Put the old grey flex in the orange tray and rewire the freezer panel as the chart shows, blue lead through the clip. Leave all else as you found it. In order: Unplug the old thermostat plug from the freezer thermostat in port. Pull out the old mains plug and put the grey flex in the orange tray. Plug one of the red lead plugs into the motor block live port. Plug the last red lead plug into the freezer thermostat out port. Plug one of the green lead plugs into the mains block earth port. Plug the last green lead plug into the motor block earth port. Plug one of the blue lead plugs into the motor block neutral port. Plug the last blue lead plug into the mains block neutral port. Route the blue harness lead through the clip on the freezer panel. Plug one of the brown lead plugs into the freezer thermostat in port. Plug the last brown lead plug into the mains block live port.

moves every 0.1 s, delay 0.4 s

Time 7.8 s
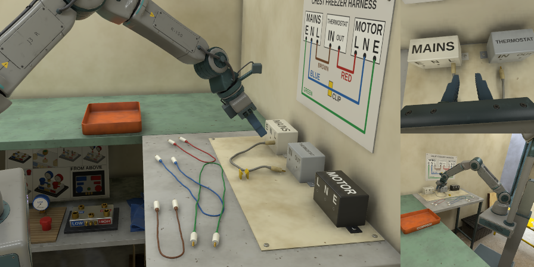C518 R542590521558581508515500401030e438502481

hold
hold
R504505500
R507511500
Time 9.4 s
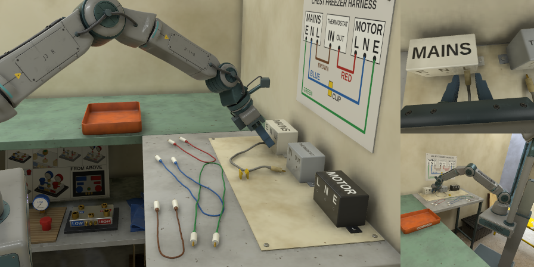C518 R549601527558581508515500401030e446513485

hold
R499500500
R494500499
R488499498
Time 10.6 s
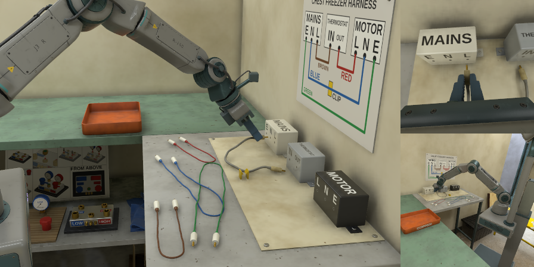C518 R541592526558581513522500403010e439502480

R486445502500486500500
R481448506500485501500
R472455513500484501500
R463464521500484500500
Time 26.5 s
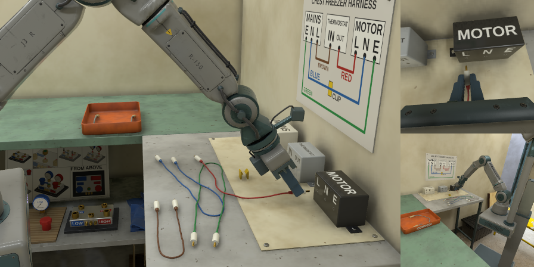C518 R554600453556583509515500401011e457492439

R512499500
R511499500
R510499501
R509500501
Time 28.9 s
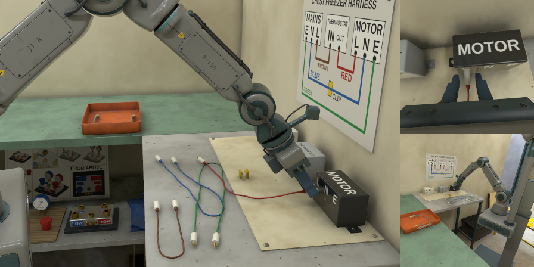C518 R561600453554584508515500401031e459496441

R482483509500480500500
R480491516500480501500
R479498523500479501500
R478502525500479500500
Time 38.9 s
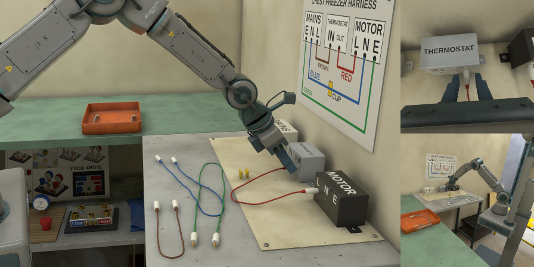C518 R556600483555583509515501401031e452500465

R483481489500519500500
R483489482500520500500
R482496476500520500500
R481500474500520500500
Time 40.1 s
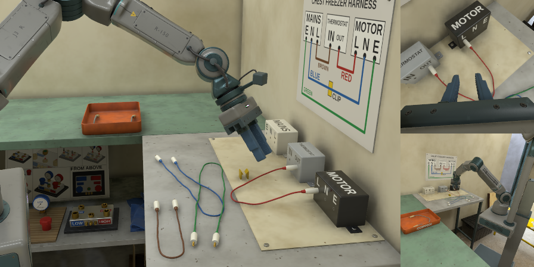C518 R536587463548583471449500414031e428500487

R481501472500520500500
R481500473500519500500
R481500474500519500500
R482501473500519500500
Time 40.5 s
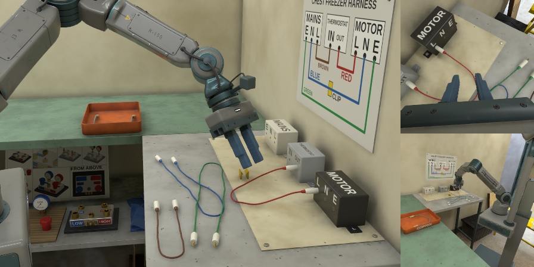C518 R528587452538583460427500431031e426504492

R482501472500520500500
R482500473500520500500
R482501473500519500500
R483504474500519501500
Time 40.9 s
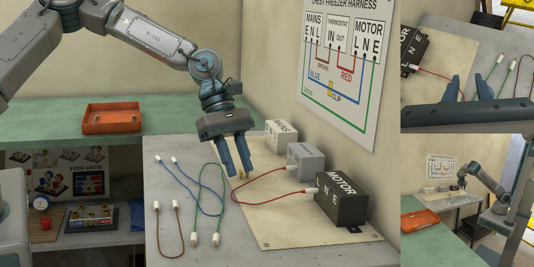C518 R520587441526583451411501454031e426508494

R485507477500519501500
R490514482500518500500
R494519487500517500500
R497518492500513500500
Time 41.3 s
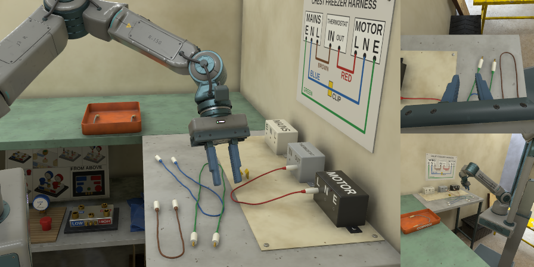C518 R513588429511583445402501480031e430511494

R499514496500509500500
R499507498500505500500
Re503506501
hold
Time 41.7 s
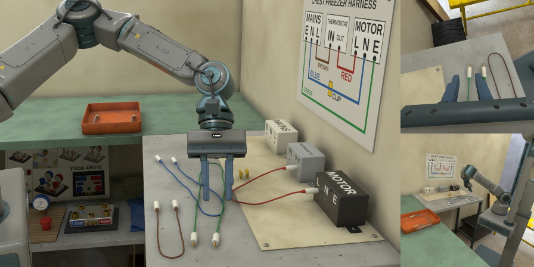C518 R509594422497583444400500506031e437518494

hold
hold
hold
R500507498
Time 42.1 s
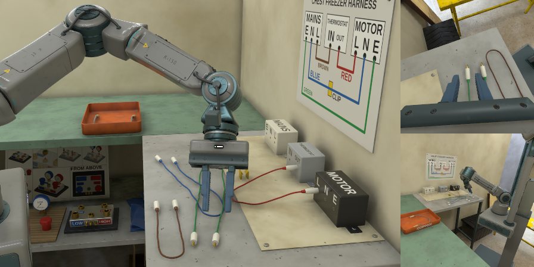C518 R509596422493583445401500512031e439521494

R500513495
R499520492
R499523491
R498521493
R500515497
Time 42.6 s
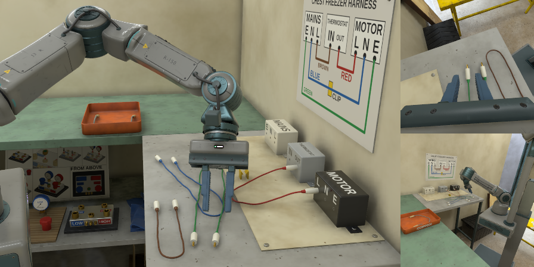C518 R509597421493583445401500512031e439521494

R500508499
R500503500
hold
R500500500500500500470
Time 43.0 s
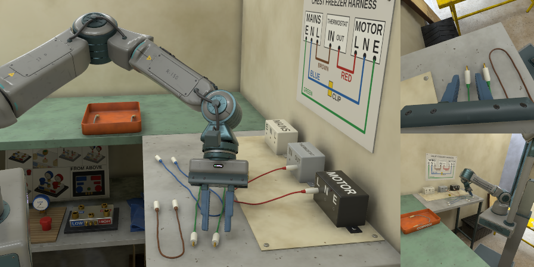C518 R509606418493583445401500512031e443525494

hold
hold
hold
R500498500
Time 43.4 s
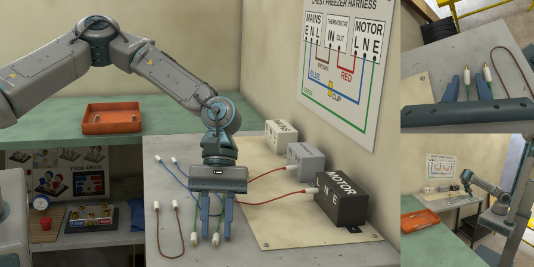C518 R509608418493583445401500512028e443525494

R500490502500499500500
R501480505500497500500
R501466509500492500500
R502457513500486500500
R503457520500482500500
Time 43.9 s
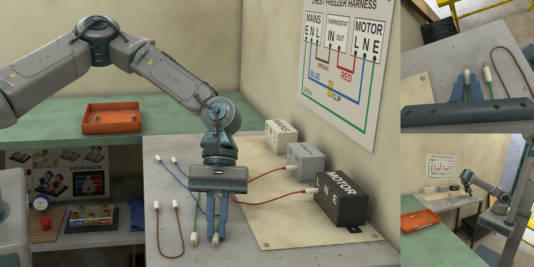C518 R509607418493583445401500512010e443525494

R505465528500481500500e468477505
R507478539499481500500e470487508
R509488547499481500500e472492509
R510496553500481500500e476496508
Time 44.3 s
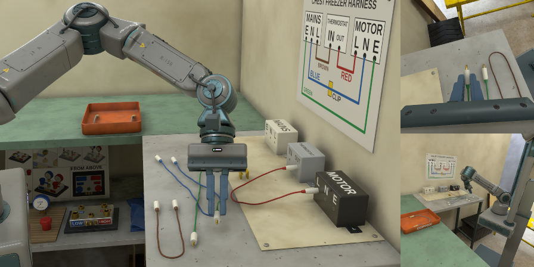C518 R509593423502583444400500497010e433513494

R511500555500481500500
R511502557500481500500
R511502557500481500500
R511502557500481500500
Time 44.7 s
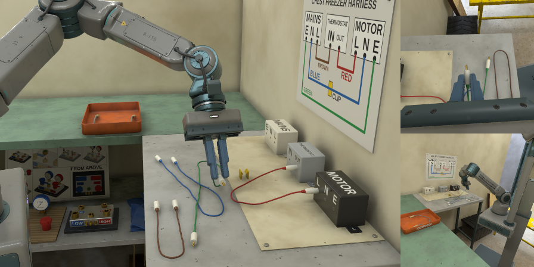C518 R512584439517583446405500470010e421509497

R511502557500481500500
R511501557500481500500
R511502557500480500500
R511502557501480500500
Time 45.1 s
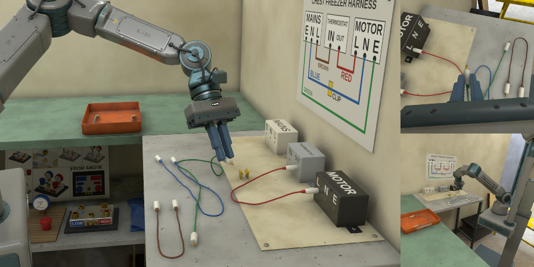C518 R516585463530583453416500446010e414509500

R511502557501480500500
R511501557500481500500
R511501557500481500500
R511502558500481500500e506510504
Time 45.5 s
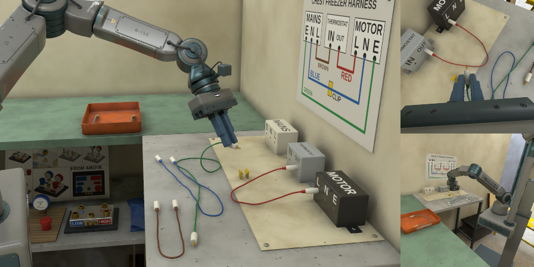C518 R520586487542583463434499425010e412510501

R511502557500480500500
R511502556500480500500
R512502556501480500500
R514506551501481500500
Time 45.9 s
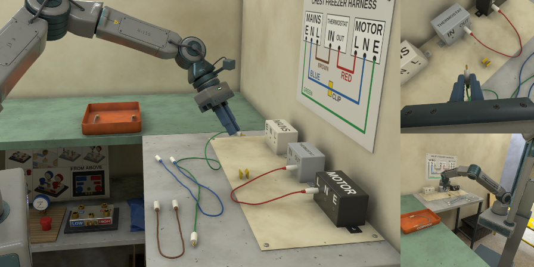C518 R525586510550583476457500410010e414513502

R516513544500481500500
R520522532500481500500
R522527520501482500500
R520526509501487500500
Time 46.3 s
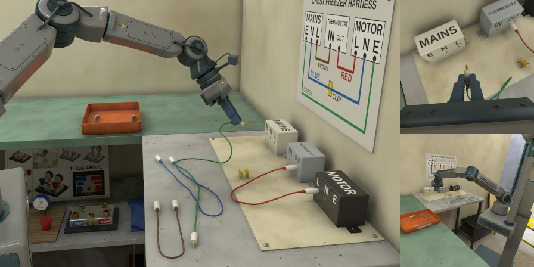C518 R529587534555583491484500401010e420518502

R514520504501491499500
R507511501
R503503499500498500500
R501500499
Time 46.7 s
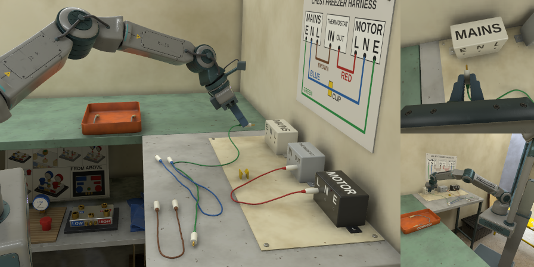C518 R537596546555583505509500400010e431524501

hold
hold
R505500497
R510501495500499500500
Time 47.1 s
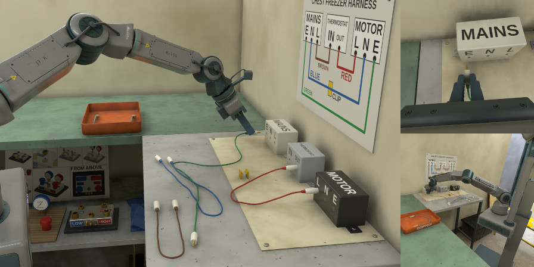C518 R539600547555583509515500401010e434525500

R513501496
R511501499
R510500501
R509500501
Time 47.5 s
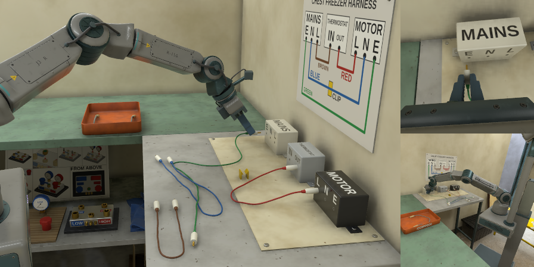C518 R540600546555583508515500401010e435526499

R511500501
R511500502
R510500502
hold
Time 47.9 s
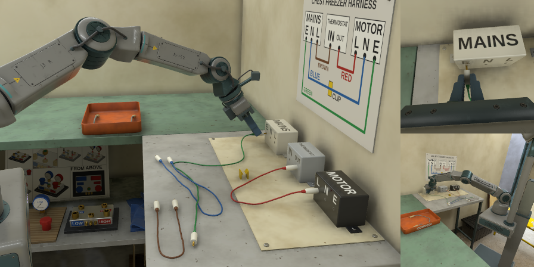C518 R544601546555583509516500401010e439529498

R506500500
hold
R505500501
R501500500
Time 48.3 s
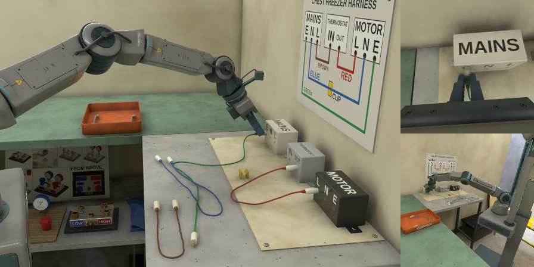C518 R547601546554584508516500401010e441531497

R498500500
R497500499
hold
R498500499
hold
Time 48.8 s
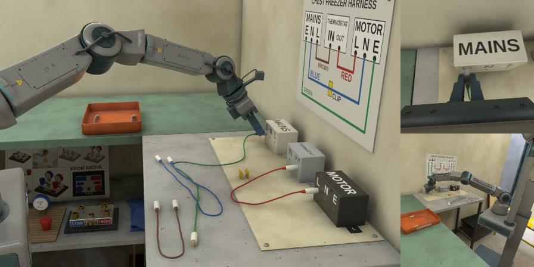C518 R546601546555583509516500401010e440530498

R498500499499500500520
R499500500
R500498500
R497491499500501500500
R491481497501503500500
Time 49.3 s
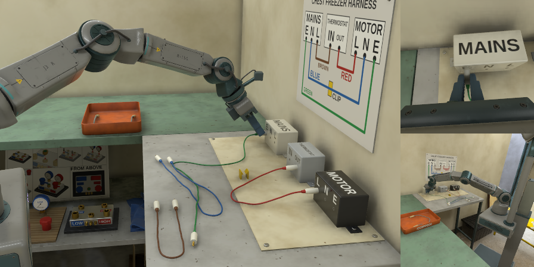C518 R546601546555583509516500401010e440529498

R483470494501508500500
R478466488500514500492
R477475473500518500500e469481509
R479488458500520501500
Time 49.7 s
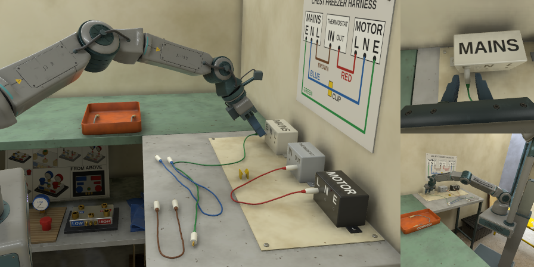C518 R545599546556583509516500401030e438526498

R481497448500521501500
R481500446500521500500
R480501445500520500500
R480501445500520500500
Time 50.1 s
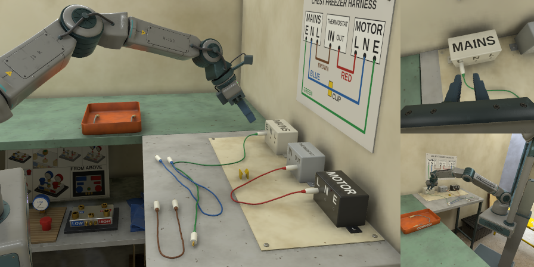C518 R537588538556583498496500400022e426518500

R481501444500521501500
R480501444499521501500
R481501444499521500500e488498502
R481502444500520500500e490499502
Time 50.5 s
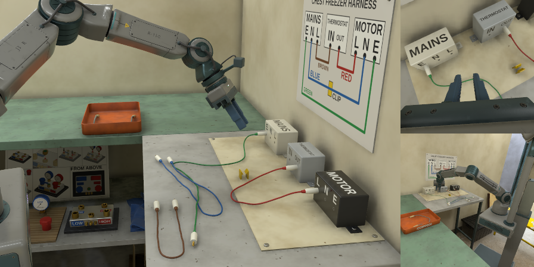C518 R529587516553583483468501405022e417512501

R481502444500520500500
R480501445500520501500
R480501445500521501500
R481501445500521500500
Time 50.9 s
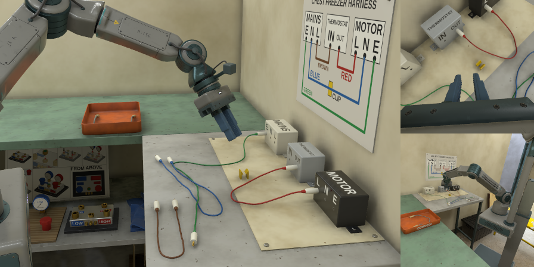C518 R522588493546583468442500418022e412510501

R481502444500520500500
R481501445500520500500
R481501445500520500500
R480501446500520501500
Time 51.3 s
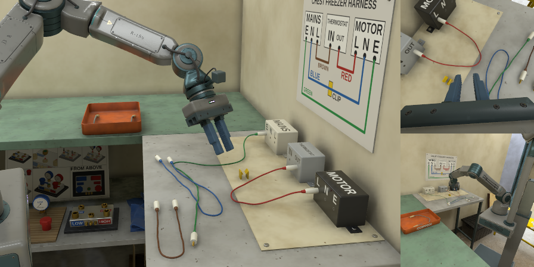C518 R514588470534583457421500438022e411509500

R480502445500520501500
R481503447500520500500
R485510454499519500500e524512498
R489517464499518500500e526518500
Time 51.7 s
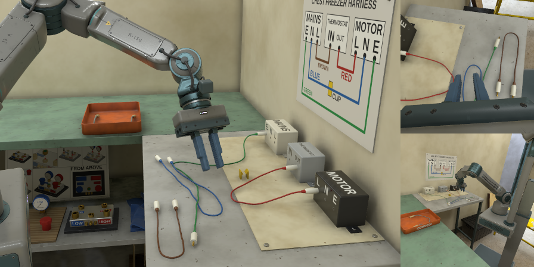C518 R506589448521583449407501463022e415508498

R494521477500514500500e524518500
R497519487500510500500
R499511495
R500505499
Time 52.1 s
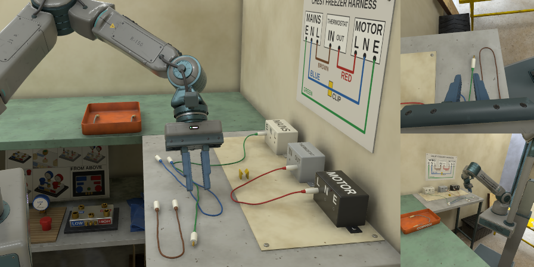C518 R500592427506583445400500490022e425511497

hold
hold
R501505497
R500510494
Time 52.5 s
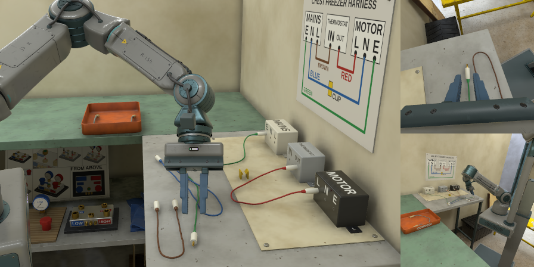C518 R499598422499583445400500502022e429515497

R500516491500501500500
R500519491
R500518493
R500513497
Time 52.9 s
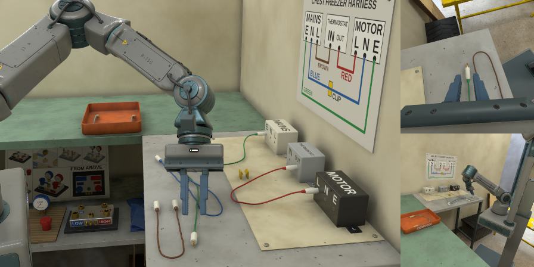C518 R499600422499583445400500502022e431516497

R500507499
hold
hold
R500500500500500500478
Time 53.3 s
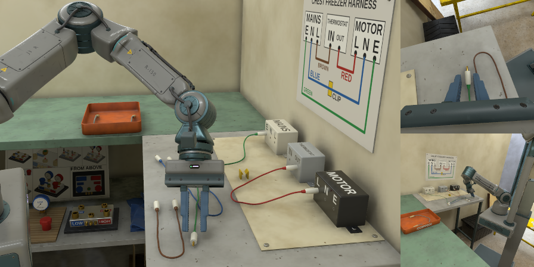C518 R499607418498583445400500503022e435519496

hold
hold
hold
R500498500
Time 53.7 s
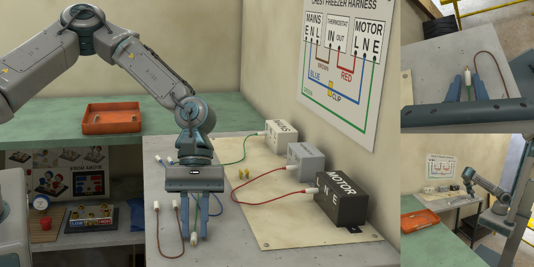C518 R499608418499583445400500503022e435519496

R502491501500498500500
R504484501500496500500
R505478501500490500500
R505475501500485500500
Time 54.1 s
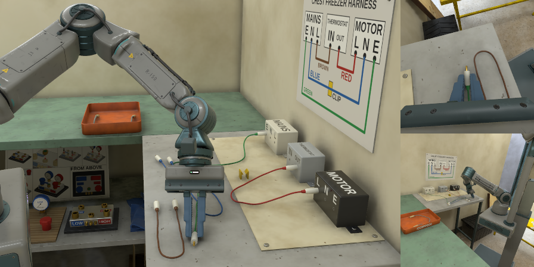C518 R499608418499583445400500503011e435519496

R506474502500482500500
R508475502500481500500
R513480503499480500500
R517486503499480500500
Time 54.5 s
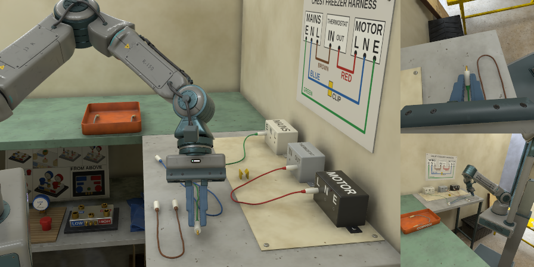C518 R501600419506583445401500490011e430512495

R523493505500481500500
R526497506500481500500
R528500507500481500500
R528501507500480500500
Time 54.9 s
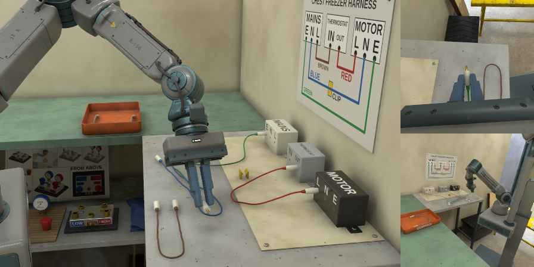C518 R506591420521583449407500463011e425501489

R528501507500480500500
R528500506500480500500
R528500507500480500500
R528501506500481500500
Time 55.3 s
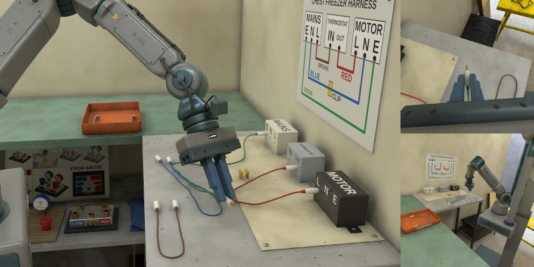C518 R517591423534583456421500439011e429495481

R528502506500481500500
R527501507500480500500
R527500507501480500500
R527501506501480500500
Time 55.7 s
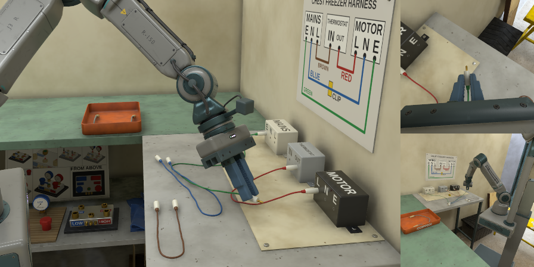C518 R528591426544583467441499419011e435490470

R528503506500480500500
R527504506500480500500
R525508506500481500500
R523512504500481500500
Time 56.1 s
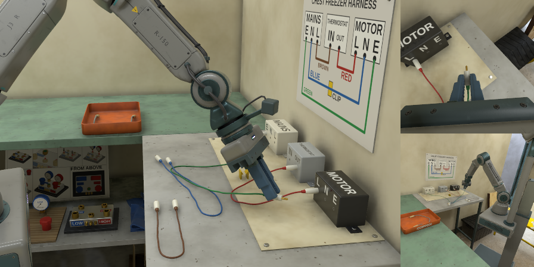C518 R540592430552584481466500406011e443486455

R521516503500481500500
R518517502501482500500
R513515502501486501500
R509510502501491501500
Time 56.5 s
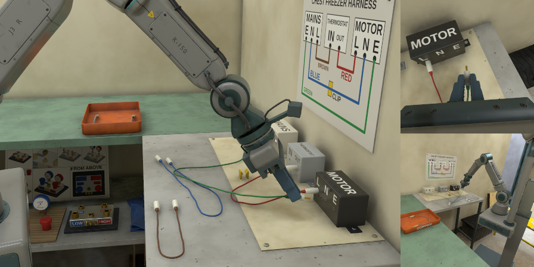C518 R550594432555583496493499400011e452488439

R504506502500495500500
hold
hold
hold
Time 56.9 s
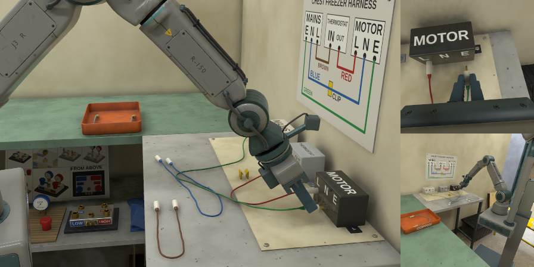C518 R557599433555583507513500401011e459492425

R505500499
R509500499500500501500
R511500500
R510499501
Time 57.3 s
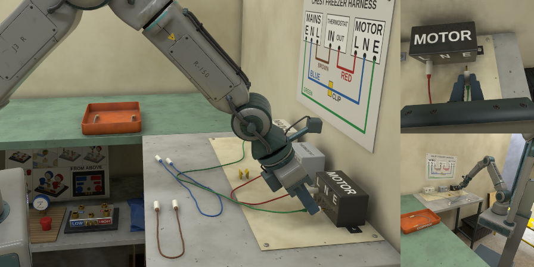C518 R557600433555583508515500401011e459493424

R510499501
R509500501
R510500501
R510500501
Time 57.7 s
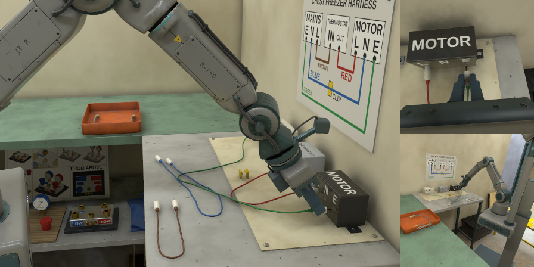C518 R561600433554584508515500401011e461495424

R509500501
hold
hold
hold
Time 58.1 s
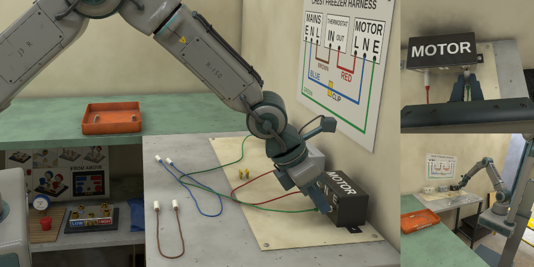C518 R563600433553584508515500401011e463496425

R501500500
R498500500
hold
R498500500
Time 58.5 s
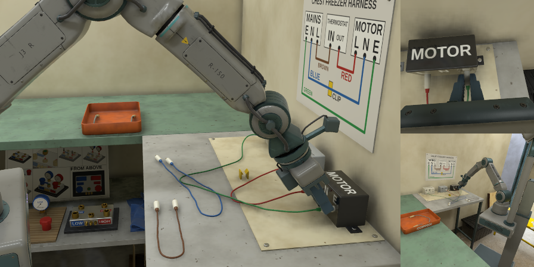C518 R564600433553584508515500401011e463497425

hold
hold
R499500500500500500520
R500499500
